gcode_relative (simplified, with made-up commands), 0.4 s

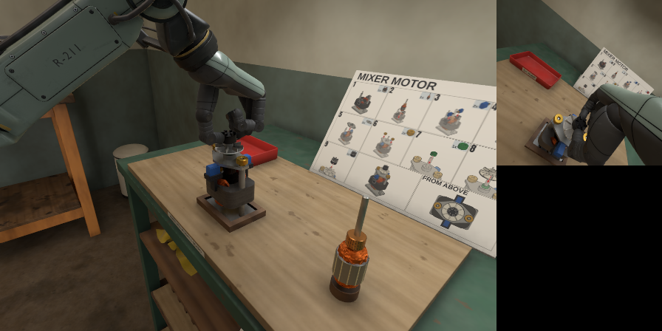R 635 116 168, 0 0 -100, 93 35 0, 11, tips 22 34 128, 24 76 130, 8 52 88, -13 49 78. Camera 524 -346 350, 27 86 -43, 96 -29 2

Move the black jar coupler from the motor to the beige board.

G91 G1 X0.5 Y-0.1 Z8.5 A0.0 B0.0 C0.0 S0.0
M100 (thumb) -0.4 3.5 -0.6
M100 (index) 0.2 -1.3 -0.4
M100 (middle) 0.1 0.3 -4.1
M100 (ring) 0.0 0.1 -3.1
